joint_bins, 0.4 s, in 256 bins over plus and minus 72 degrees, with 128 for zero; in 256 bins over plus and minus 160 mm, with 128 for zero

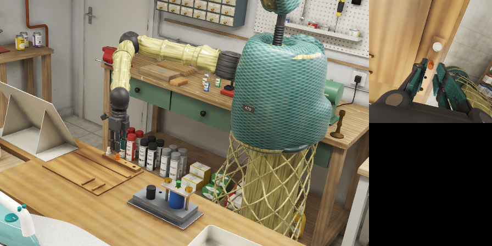R joints 100 71 66 119 -94 -76 -51, 610 -383 89, -1 0 -100, -99 -15 1, 23. Torso joints 691. Camera 1878 1053 1042, -70 -59 -39, -67 74 9

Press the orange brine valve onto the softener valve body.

127 128 127 128 127 129 128 53 128
